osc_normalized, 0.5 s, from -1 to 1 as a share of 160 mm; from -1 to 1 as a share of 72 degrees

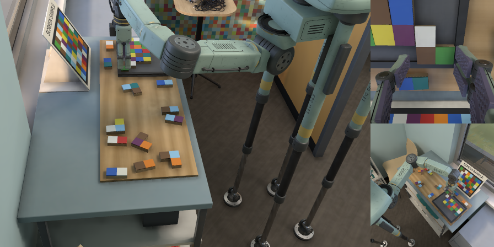R 641 -286 60, 0 0 -100, 21 98 0, 62. Base. Camera 943 936 879, -32 -68 -66, -93 35 9

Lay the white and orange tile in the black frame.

[0.075, -0.681, 0.035, -0.001, 0.001, 0.008, -0.11, 0.000, 0.000, 0.000]
